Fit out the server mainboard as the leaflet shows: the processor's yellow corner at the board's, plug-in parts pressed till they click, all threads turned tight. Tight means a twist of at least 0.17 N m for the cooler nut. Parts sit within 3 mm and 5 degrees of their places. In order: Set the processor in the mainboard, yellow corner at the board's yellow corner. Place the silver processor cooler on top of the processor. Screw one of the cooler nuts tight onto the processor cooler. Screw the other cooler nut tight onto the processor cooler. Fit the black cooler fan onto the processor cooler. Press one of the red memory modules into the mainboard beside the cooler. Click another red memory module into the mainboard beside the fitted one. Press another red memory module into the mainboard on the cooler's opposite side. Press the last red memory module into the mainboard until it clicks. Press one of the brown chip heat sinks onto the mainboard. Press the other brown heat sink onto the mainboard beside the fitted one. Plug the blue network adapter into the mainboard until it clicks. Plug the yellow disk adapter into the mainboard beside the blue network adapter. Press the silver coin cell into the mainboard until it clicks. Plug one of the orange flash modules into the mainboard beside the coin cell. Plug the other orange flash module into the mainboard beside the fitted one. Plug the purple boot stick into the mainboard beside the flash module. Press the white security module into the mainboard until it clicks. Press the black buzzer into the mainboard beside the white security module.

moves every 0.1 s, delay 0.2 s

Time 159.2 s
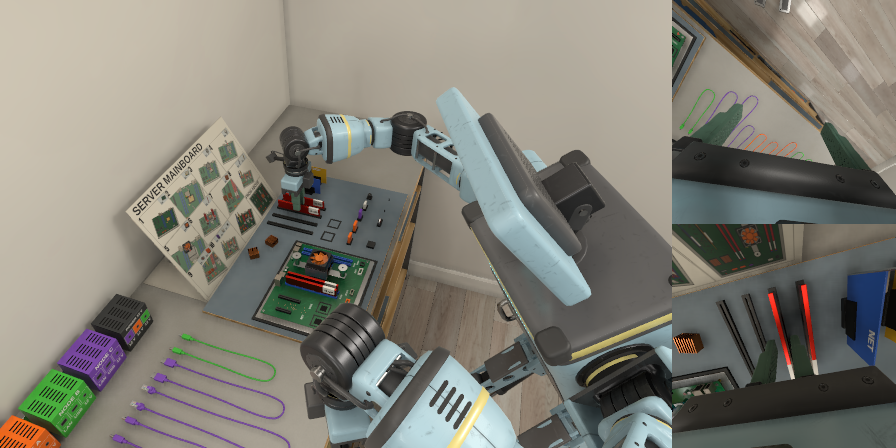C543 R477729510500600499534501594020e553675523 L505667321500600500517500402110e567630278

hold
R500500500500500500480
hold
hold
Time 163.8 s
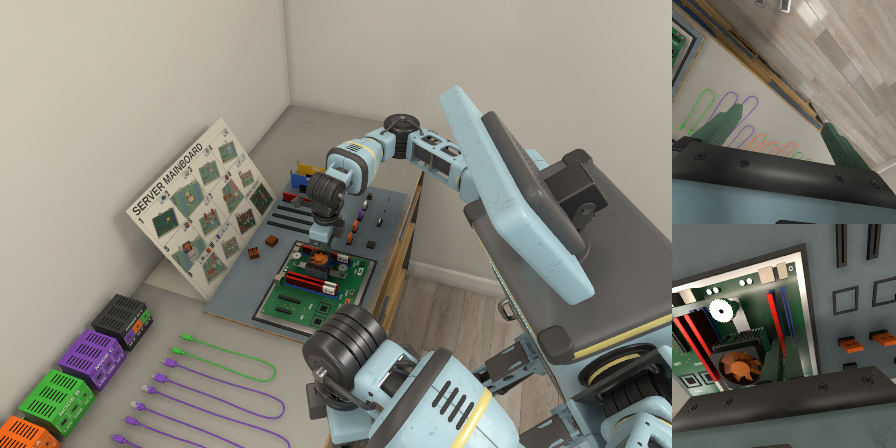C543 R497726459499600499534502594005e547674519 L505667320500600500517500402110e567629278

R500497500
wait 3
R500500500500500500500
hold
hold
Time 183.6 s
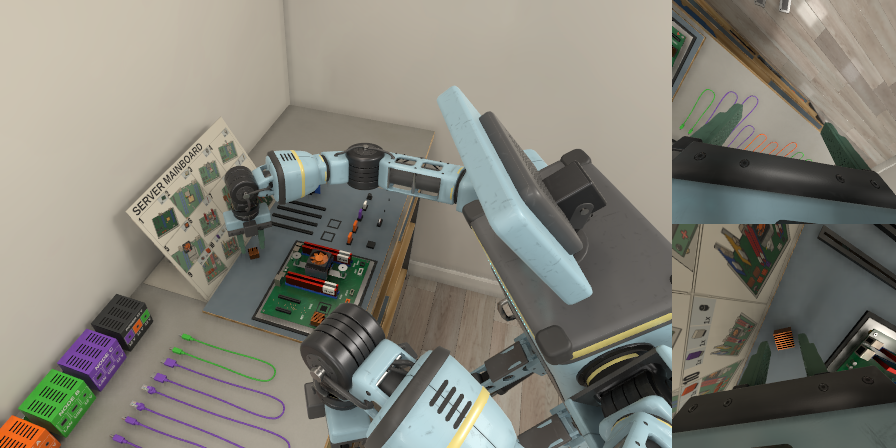C543 R448729467500600499594501533040e522677489 L505667321500600500517500402110e567629278

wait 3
R500503499
R500507500
R500511500
R500512500
R500508500
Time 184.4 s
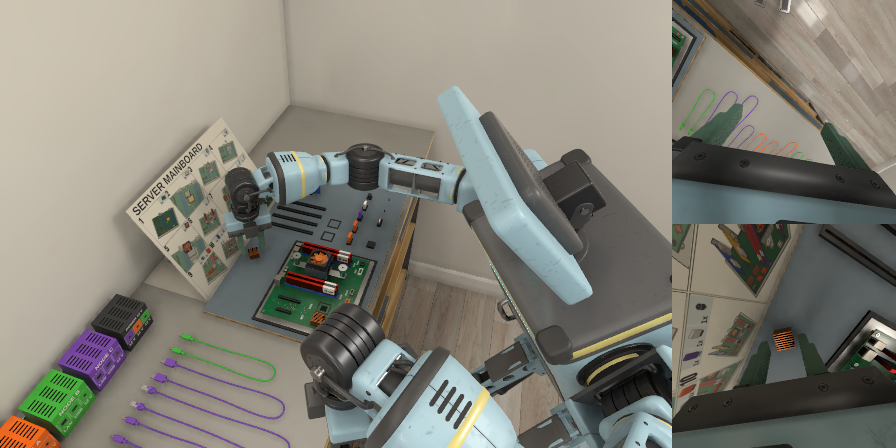C543 R448730467500600499594501533040e522677489 L505667321500600500517500402110e567629278

R500503500500500500475
hold
hold
hold
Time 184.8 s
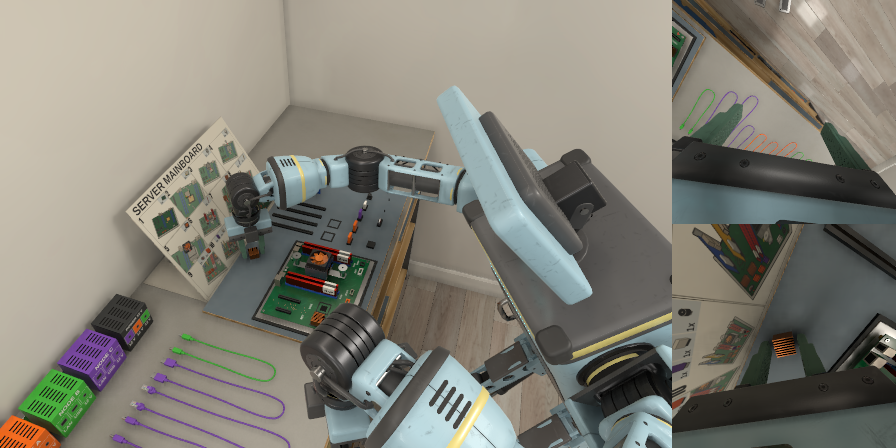C543 R448734467500600499594501533030e522679489 L505667321500600500517500402110e567629278

R500499500
R501491500500499500500
R503481497500496500500
R510472490500485500500e504485509
R518469483501472500500
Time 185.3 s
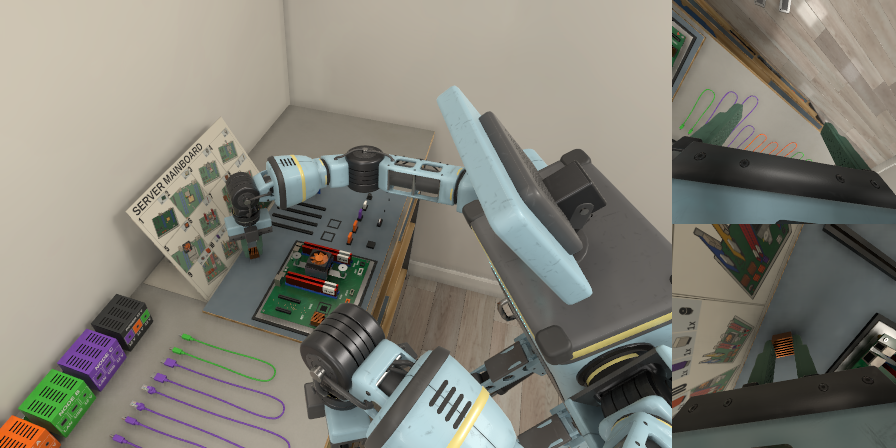C543 R448732467500600499594501534025e522678489 L505667321500600500517500402110e567629278

R524477478501464499500
R526487475500460499500
R527494474499457499500
R528498474499457499500
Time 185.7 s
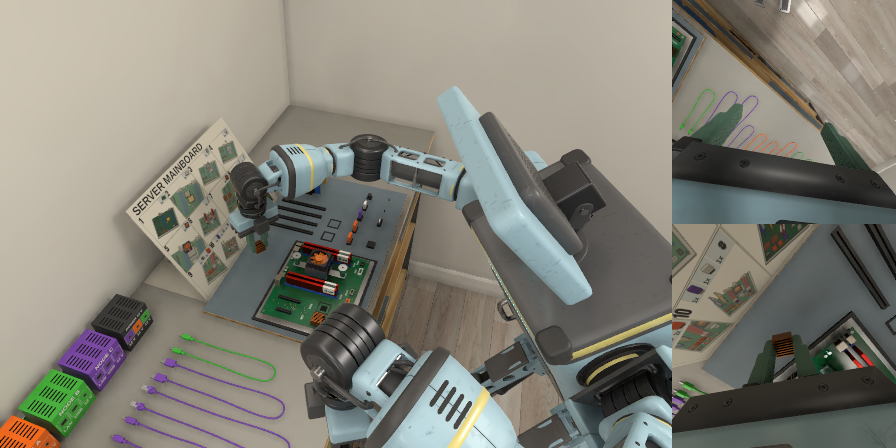C543 R455721460499600500575500566025e524673493 L505667321500600500517500402110e567629278

R528500473500457499500
R527500473500457500500
R528500473500457500500
R528500474500457499500
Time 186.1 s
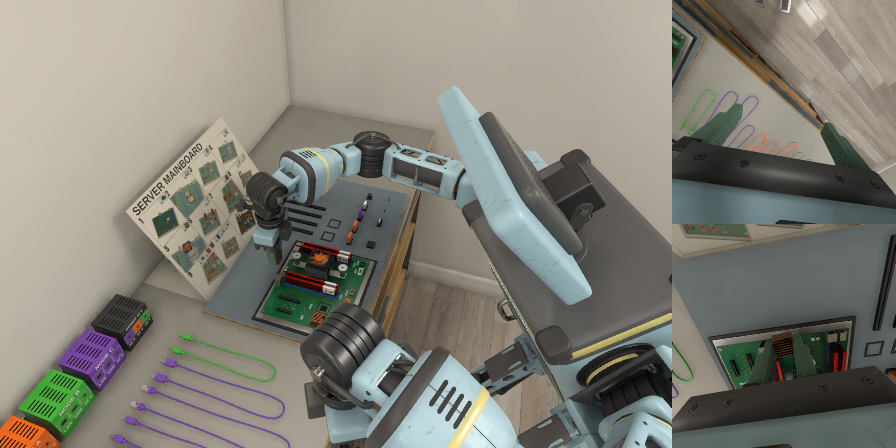C543 R467719448500600500518500598025e526673497 L505667321500600500517500402110e567629278

R527500474499457499500e498498497
R527500473499457499500e498497497
R528500473500457500500
R528503474500459500500
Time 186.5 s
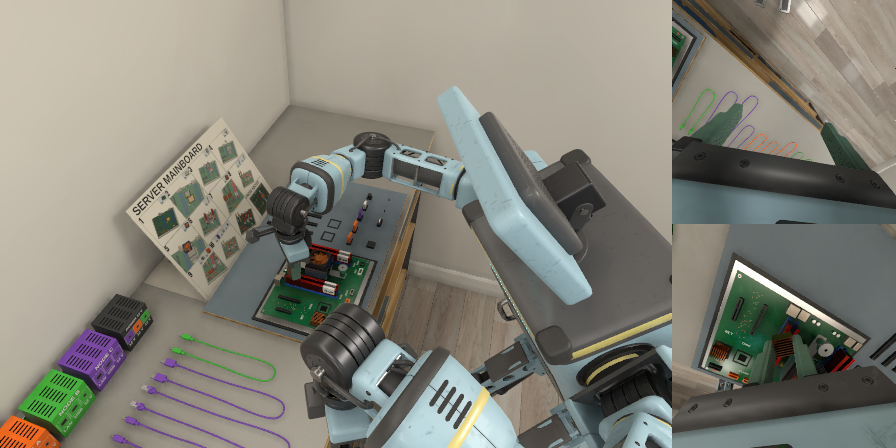C543 R479719436500600499453500588025e526673496 L505667321500600500517500402110e567629278

R528509474500466499500
R525516476500474499500
R515519485500486500500
R506517494499495500500
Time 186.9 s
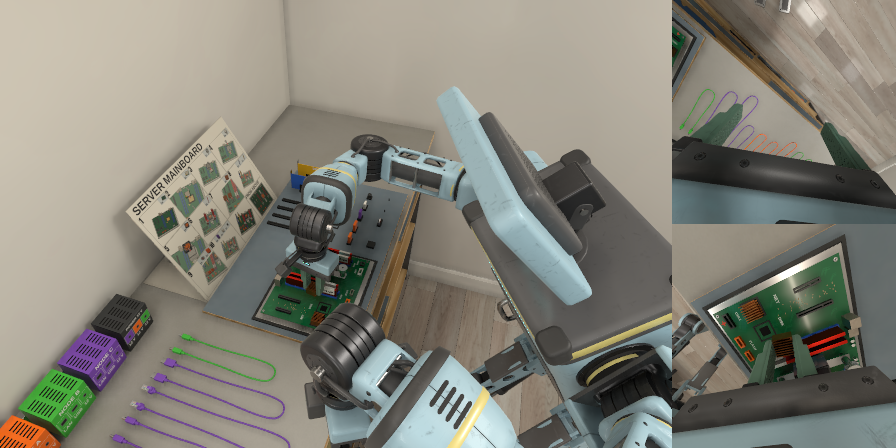C543 R490720425500600499414500551025e524674493 L505667321500600500517500402110e567629278

R502510499
hold
hold
R500501500
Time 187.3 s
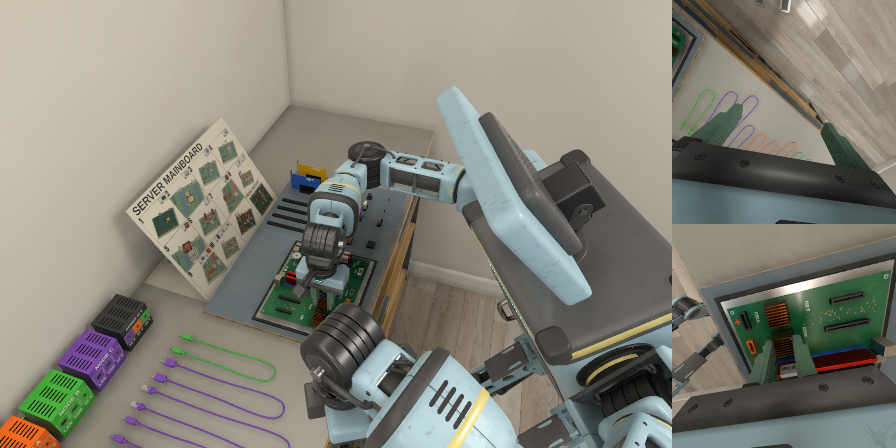C543 R496728420500600499406500533025e524678492 L505667321500600500517500402110e567630278

R500503500
R500504501
R500505501
R500505500
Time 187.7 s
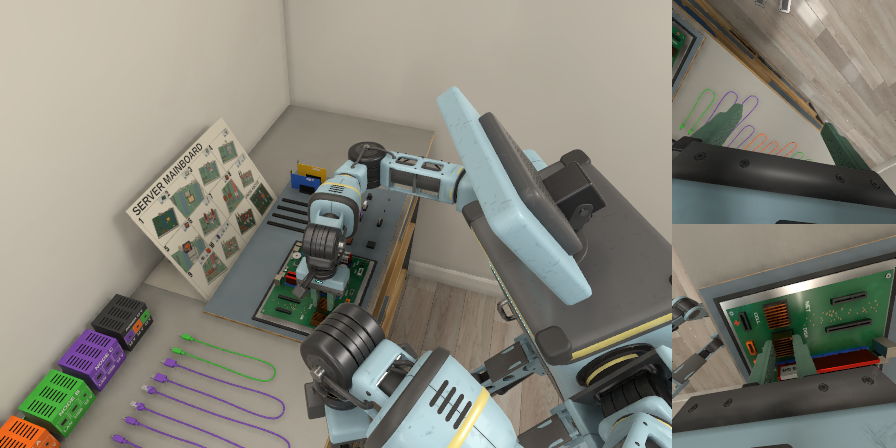C543 R496728420500600499406500534025e524678492 L505667321500600500517500402110e567629278

R500505500
R500508500
R500512500
R500515500
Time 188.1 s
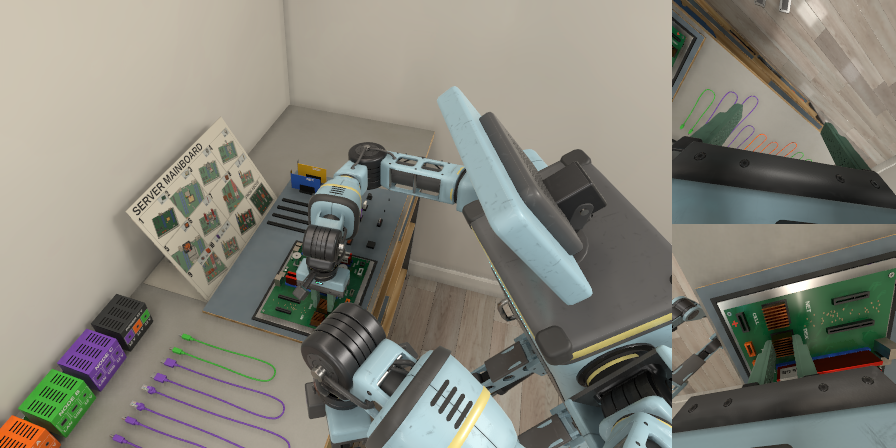C543 R496729420500600499406500534025e524679492 L505666321500600500517500402110e567629278

R500517500
R500512500
R500507500
R500503499
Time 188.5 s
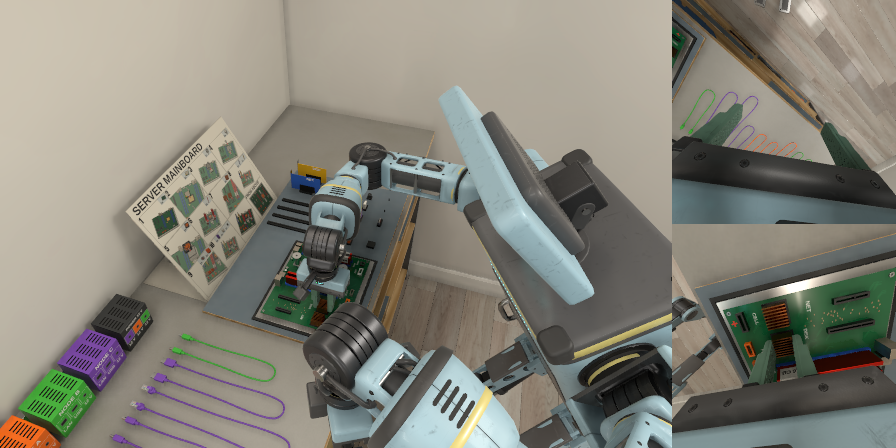C543 R496730420499600499406500534025e524679492 L506666321500600500517500402110e567629278

R500499499
R500498499
hold
hold
R500500500500500500500
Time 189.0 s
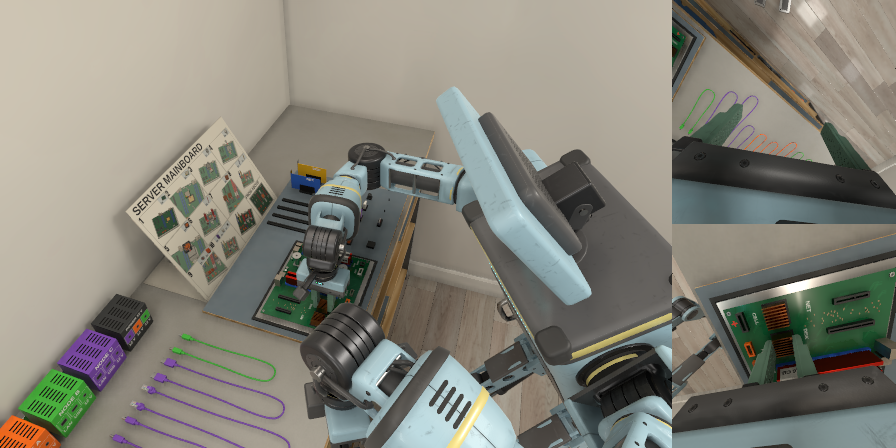C543 R496730420500600499406500534025e524679492 L505667321500600500517500402110e567630278

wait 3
R500500500500500500510
R500500500500500500507
hold
hold
